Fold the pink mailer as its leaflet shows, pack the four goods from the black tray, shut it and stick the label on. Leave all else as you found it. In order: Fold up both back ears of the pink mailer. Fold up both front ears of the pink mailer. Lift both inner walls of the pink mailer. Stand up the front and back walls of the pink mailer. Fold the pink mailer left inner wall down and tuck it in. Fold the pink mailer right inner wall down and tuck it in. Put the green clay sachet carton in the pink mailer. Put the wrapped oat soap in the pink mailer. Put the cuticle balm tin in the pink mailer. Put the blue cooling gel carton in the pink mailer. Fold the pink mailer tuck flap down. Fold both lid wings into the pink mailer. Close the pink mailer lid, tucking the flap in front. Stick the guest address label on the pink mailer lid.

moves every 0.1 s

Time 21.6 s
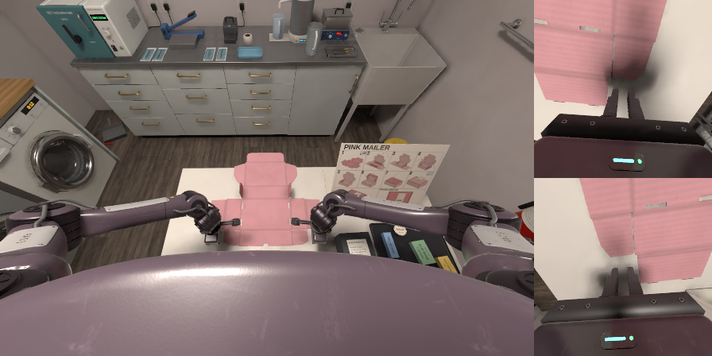C560 R550704298508600500503500600016e604595274 L448704297492600500505501400016e395594273 E500560

R500514498500502499500 L500514499500498502500
R500509499 L500509499
R500506498 L500506498
R500503498 L500503498
R500501499 L500501499
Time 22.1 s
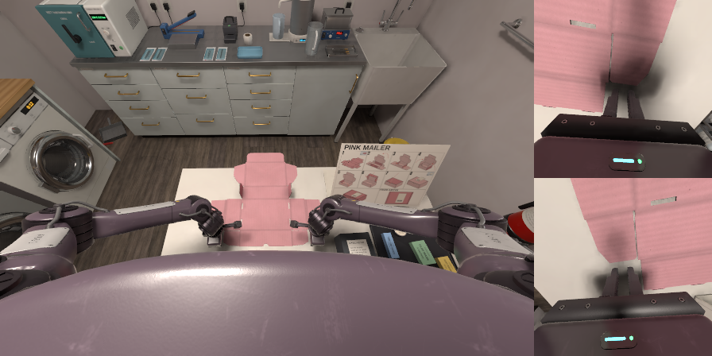C560 R550711297510599500506499600016e602598274 L448711296489599500508501400016e397597273 E500560

hold
hold
R492500500 L507501499
R485500500 L513500499500499500500
R487500499e490503507 L514500499
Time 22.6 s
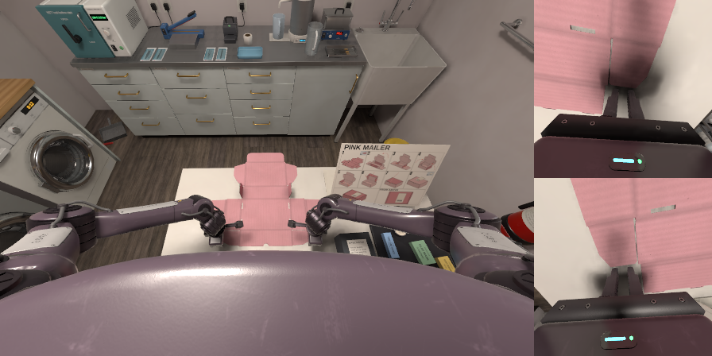C560 R548711297510599500506500600016e600599275 L449711296489599500508501400016e399598274 E500560

R492500499500500500500 L508500499
R493499500495500501500 L508500499495500499500
R493498500489501501500 L508499499489499498500
R493497500487502502500 L508497500487498497500
R493497500487501502500 L508497500487499497500
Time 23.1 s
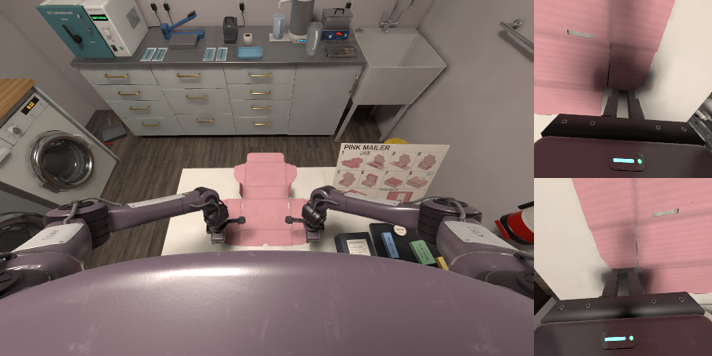C560 R547710297513599489507510599016e594600279 L450710296488599489509490401016e404600277 E500560

R493496500491494503500 L508496500491506497500
R492496501497487505500 L509496501497512495500
R492494500505490504500 L509494501505510496500
R491492499511495503500 L509493499511505497500
R491492498513498503500 L510492498513503497500
